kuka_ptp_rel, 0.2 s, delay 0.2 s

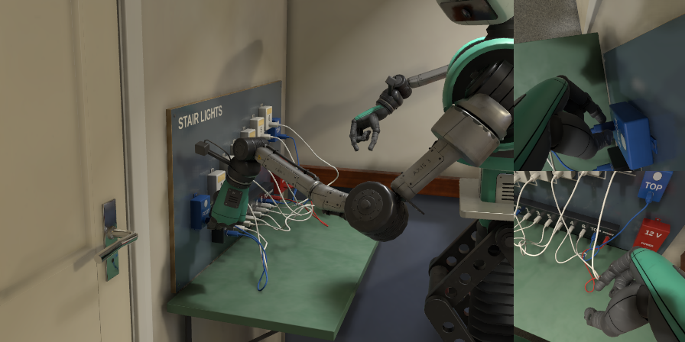R joints 58 114 -77 109 137 -42 -17, 338 -446 1048, -7 50 -87, 100 -1 -9, 14, tips 14 26 124, 15 67 126, 6 43 74, -10 40 66, -21 39 59. L joints 39 14 -32 81 25 -83 144, 613 81 953, 54 -63 -56, 6 -64 77, 3, tips 17 -35 125, 16 -61 126, 6 -45 62, -10 -43 56, -22 -42 51. Torso joints 355. Base. Camera 102 1349 1389, 29 -93 -23, -95 -30 1

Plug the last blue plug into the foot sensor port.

R: PTP_REL {A1 0.02, A2 -0.02, A3 -0.01, A4 -0.05, A5 0.03, A6 -0.03, A7 -0.03}
R: GRIP(14.2)
L: PTP_REL {A1 -2.81, A2 8.02, A3 0.31, A4 12.25, A5 4.71, A6 -4.93, A7 -8.39}
L: GRIP(14.5)
L: SET_thumb({thumb_x -1.0, thumb_y 3.1, thumb_z -0.4})
L: SET_index({index_x -0.8, index_y -2.5, index_z -0.6})
L: SET_middle({middle_x 0.0, middle_y 1.0, middle_z 5.4})
L: SET_ring({ring_x 0.0, ring_y 1.3, ring_z 5.2})
L: SET_little({little_x 0.9, little_y 1.2, little_z 4.2})
